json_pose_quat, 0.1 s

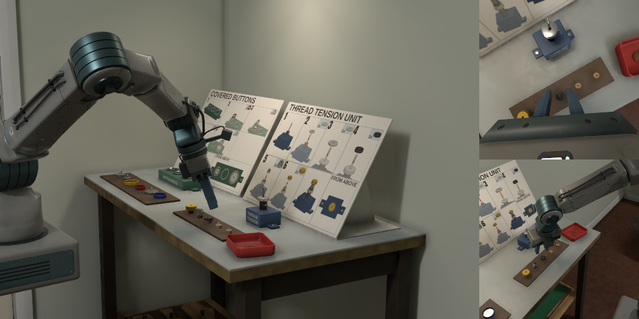R 496 -153 58, 28 -16 -95, -52 -85 -1, 30. Camera -390 -1490 469, 58 80 -19, 81 -59 0
{"arm": {"position": [0.496, -0.153, 0.058], "rotation": [0.039, 0.949, -0.267, 0.161], "gripper": 0.030}}

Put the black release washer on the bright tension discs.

{"arm": {"position": [0.487, -0.147, 0.048], "rotation": [0.039, 0.950, -0.267, 0.159]}}
